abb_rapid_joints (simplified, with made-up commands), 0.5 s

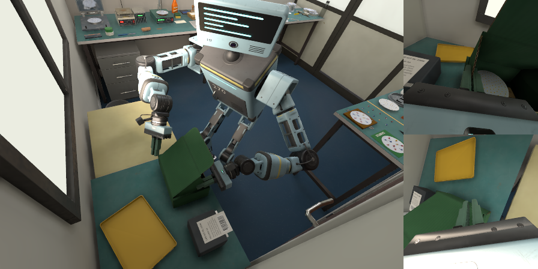R joints 123 16 -87 85 -113 63 70, 649 29 152, 52 33 -79, 15 -94 -30, 8. L joints 57 56 -34 117 -159 26 40, 615 251 113, 89 -41 -19, -42 -91 1, 2. Torso joints 336. Base. Camera 908 444 828, -53 -39 -75, -66 74 9
T_ROB_R: MoveAbsJ [123.0,16.2,-86.8,85.1,-113.4,63.5,70.2], v10, fine, tool0;
T_ROB_R: g_MoveTo 7.6;
T_ROB_L: MoveAbsJ [56.9,56.0,-34.1,116.6,-158.8,26.3,40.3], v10, fine, tool0;
T_ROB_L: g_MoveTo 1.9;
Set_torso [336.2];
Set_base [0.0,0.0,0.0];

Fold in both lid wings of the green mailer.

T_ROB_R: MoveAbsJ [117.4,-2.7,-84.3,51.2,-104.7,59.8,57.4], v300, fine, tool0;
T_ROB_R: g_MoveTo 0.0;
T_ROB_L: MoveAbsJ [57.3,56.0,-34.6,116.4,-158.4,27.0,40.1], v10, fine, tool0;
T_ROB_L: g_MoveTo 0.0;
Set_base [0.2,0.0,0.0];
